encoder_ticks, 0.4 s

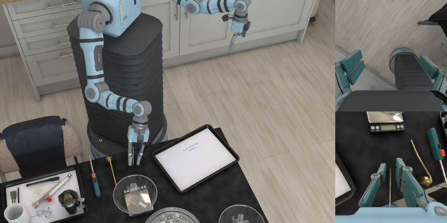R joints 15 31 88 -3 -95 -131, 392 -507 45, 10 -55 -83, -84 -49 23, 22. L joints 70 0 45 0 -115 0, 553 212 212, 0 0 -100, 0 -100 0, 120. Torso joints 314. Camera 964 -1294 1490, -30 58 -76, 89 46 0
2216,2397,3051,2012,971,562,22,2841,2048,2564,2047,738,2048,120,314

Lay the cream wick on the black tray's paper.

2209,2394,3030,2010,997,570,22,2842,2048,2563,2047,739,2048,120,314
